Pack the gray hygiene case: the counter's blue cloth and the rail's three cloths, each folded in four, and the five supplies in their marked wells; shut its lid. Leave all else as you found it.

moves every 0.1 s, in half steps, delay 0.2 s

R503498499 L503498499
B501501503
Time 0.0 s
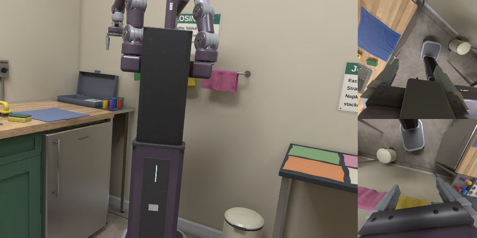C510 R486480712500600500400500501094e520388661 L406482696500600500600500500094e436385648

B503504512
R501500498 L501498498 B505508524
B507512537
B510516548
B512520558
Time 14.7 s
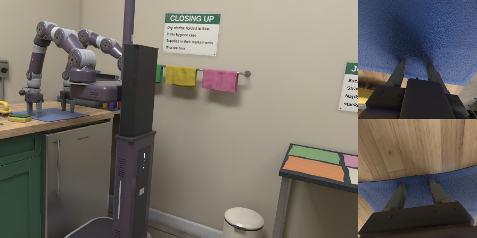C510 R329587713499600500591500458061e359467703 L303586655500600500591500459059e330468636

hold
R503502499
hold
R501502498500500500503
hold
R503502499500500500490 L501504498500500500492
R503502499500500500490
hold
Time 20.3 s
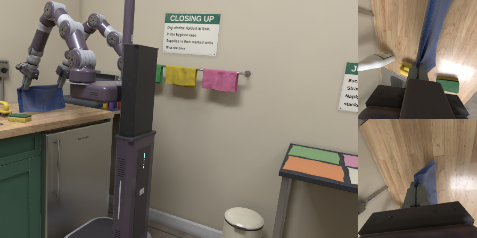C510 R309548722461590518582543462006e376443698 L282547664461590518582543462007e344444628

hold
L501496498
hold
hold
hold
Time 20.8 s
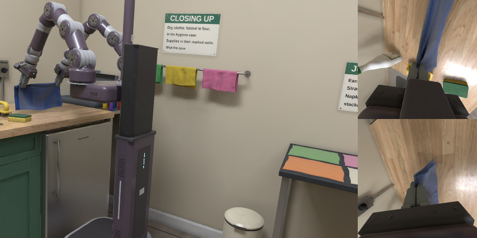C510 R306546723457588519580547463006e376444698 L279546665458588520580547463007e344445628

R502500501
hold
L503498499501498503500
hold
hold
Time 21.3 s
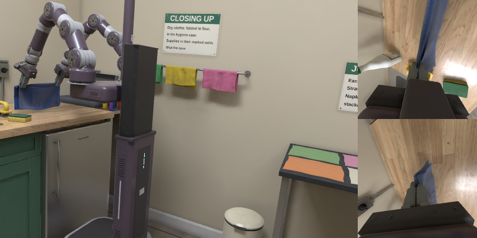C510 R306547723457588519580547463006e376444698 L279546665457588520580547463007e344445628

R503498499
hold
R504500500 L501498498
R510504498501500503500 L507504495501500503500
R516512495503500504500 L515512492503500504500
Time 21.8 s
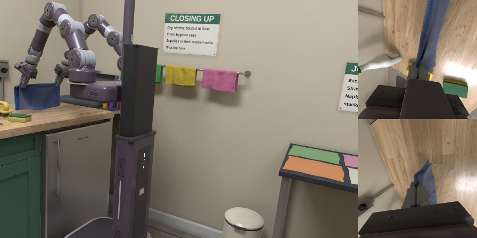C510 R306547723457588519580547463006e376444698 L279546665457588519580547464007e344445628

R523520490503500506500e515518492 L523520490503500506500e503508499
R530526486504500509500 L530526486504500509500
R533532484504500509500 L537532485504500509500
R538534484504502509500 L541532483504500509500
R541538483503502508500 L539536482503500508500
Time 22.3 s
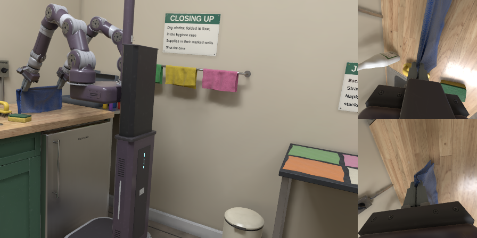C510 R311552721452585521577553464006e383450695 L284552663452585522577553465007e350450625

R538540484503500506500 L536538483503500508500
R534538486503500506500 L531536484503500506500
R531532489 L528530485502500505500
R528526490503500504500e519520494 L526526484502500505500e518522487
R524524492504500505500e499502497 L526524484e518518491
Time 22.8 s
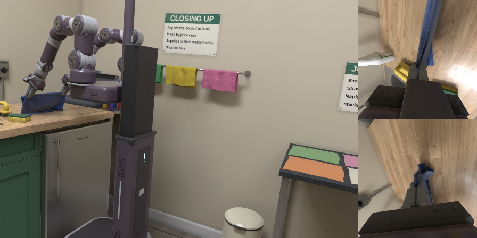C510 R319561717447581524573559465006e397464691 L292560659446581524574559466007e362463618

R523524490503500506500e494500499 L525526486503498504500e512514495
R523522487501500507500e497504501 L523524487502498505500e505510498
R525522486501500507500 L525522486502500505500
R532530485502500505500 L533530484503500506500
R538532484503500506500 L536530483503500508500
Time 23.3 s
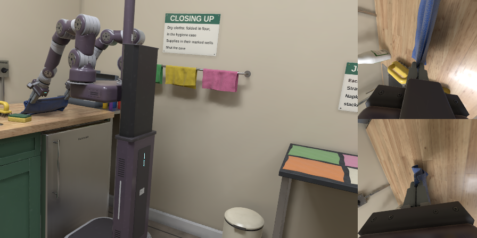C510 R325567715443578526571562467006e397465690 L298567656443578525571562467007e364466617

R539532482503500508500 L539532482503500508500
R539530482503500508500 L539532482503500506500
R538530484503500506500 L539530482505500507500
R541528483502500505500 L540526480503500506500
R541526483502500505500 L540524480502500505500
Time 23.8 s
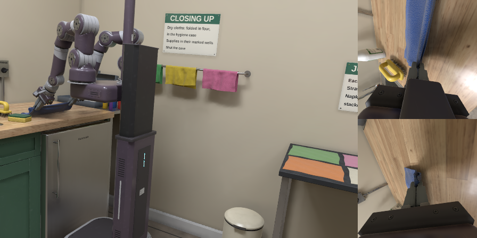C510 R335576710439574528567567469006e394468689 L308575652439574528567567470007e363468620

R541524481503500504500 L540524480502500505500
R543524482503500504500 L542524479502500505500
R537520485 L537520481
R529514488501500503500 L528514485501500503500
R517508493 L516508490
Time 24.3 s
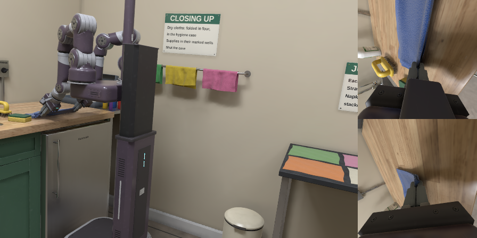C510 R345582706436571529565570470006e390472687 L318582648436571529565570470007e363472624

hold
R503500499
hold
R502498501
R499488502 L498488499501498503500
R494474503501500503500 L495476502
R488458505503500504500 L488458505501500503500
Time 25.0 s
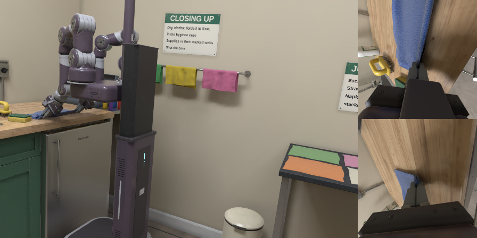C510 R347583705436571529564570470006e390473687 L320583647436571530564571471007e363473625

R482444509503502504500 L480442508502500505500
R478438511503502504500 L476436512503500506500
R475436514502500505500 L473438513503500506500
R469440516503500506500 L468442513502500505500
R467442516 L468444515
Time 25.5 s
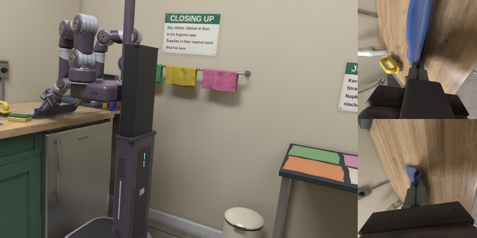C510 R342571707434569530562573471006e394462687 L316570649434568531562573472007e365462621

R464442517503500504500 L464444517502498505500
R459442517 L459442517
R457444518501500503500 L456444520
R455448522501502503500 L452448522501500503500
R452456522503502504500 L450456522503500504500
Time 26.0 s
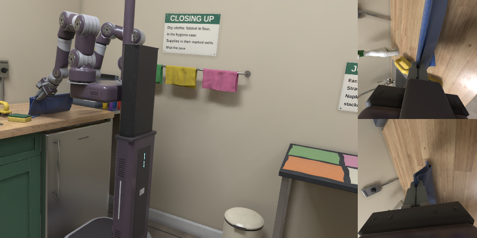C510 R333556711432566530560575472006e398453688 L306555653432566531560575473007e367453617

R450464523503500504500 L450466523503500504500
R444476525 L446478526
R441484528501500503500 L439486527502500505500
R432492530e482510509 L432490530e451506529
R426494534503500504500 L426494534
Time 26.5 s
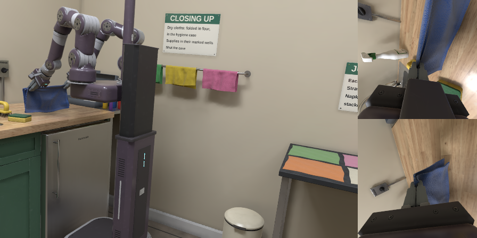C510 R319547717430565531559576473006e395452691 L292547660431565532559576474007e362452618

R427494532502500505500 L428496535503500504500
R433496528 L434496531502500505500
R453498521503500504500 L453498521502500505500
R476502512 L474502511
R500522500 L499520502
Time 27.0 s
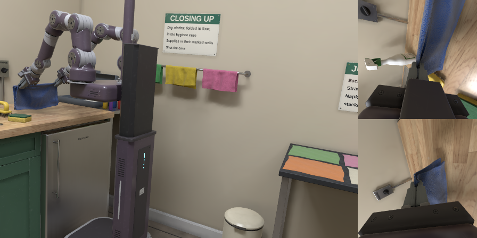C510 R300546726429563532557578473006e386458695 L274546668429563532557578474007e351456624

R515542492 L517542493
R531544484 L532544485
R541526481498500499500 L541526481500500500500
R555510477 L554510474499500497500
R565506471497500496500 L564504468
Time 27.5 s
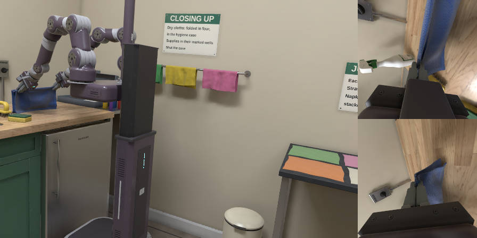C510 R302554725428562532556579474006e385463694 L276554667429562533556578474007e350461625

R564504472 L563502470499500497500
R553502476499500497500 L553502476
R532500485 L532500485
hold
R503500499
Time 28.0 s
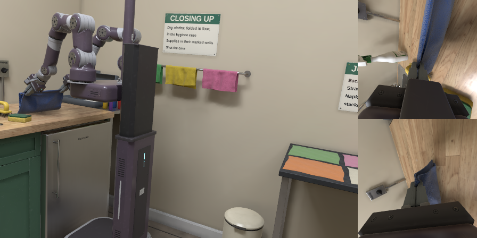C510 R317556718430564531558577473006e392459691 L290555660430564532558577474007e357457622

hold
hold
hold
hold
hold
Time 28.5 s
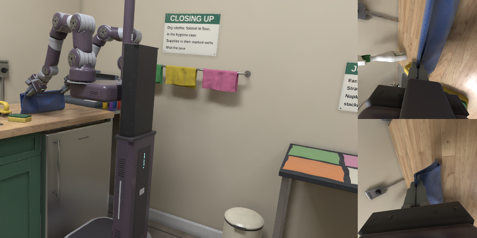C510 R317556718430564531558577473006e392459691 L290555660430564532558577473007e357457622

hold
hold
hold
hold
hold
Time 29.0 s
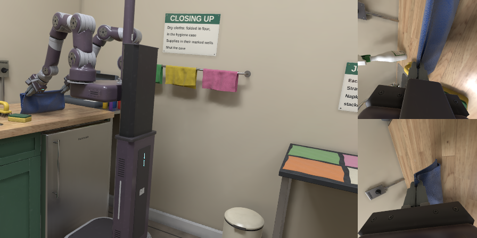C510 R317556718430564531558577473006e392459691 L290555660430564532558577473007e357457622

R512504495 L512504495
R523510491499500497500 L523510490498500499500
R535516484e503498495 L536516483
R544522480499500497500 L542522479499500497500
R547528479499500497500 L546528477
R547532479 L545530478499498497500
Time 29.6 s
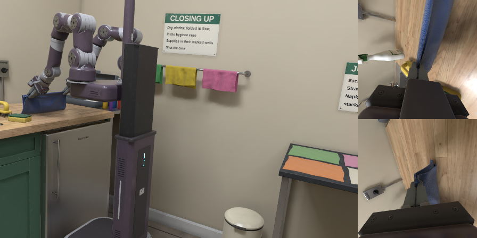C510 R324559715431565531559576472006e393459690 L297559657431565532559576473007e358457622

R544532480499500497500 L545530478499498497500
R543534482497500496500 L544532480499500497500
R543536482 L541536481499500497500
R541538481499500497500 L540538480497500496500
R539540482500500496500 L540540480
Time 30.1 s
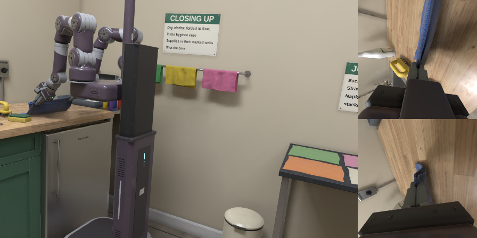C510 R335568710433568530561574471006e394463689 L308568652433567531562574473007e360462623

R536542483498500495500 L537540481497500496500
R534544486 L533542484
R532544487499500497500 L530544486499500497500
R525536491499500497500 L524538488499500497500
R517528493 L516528490
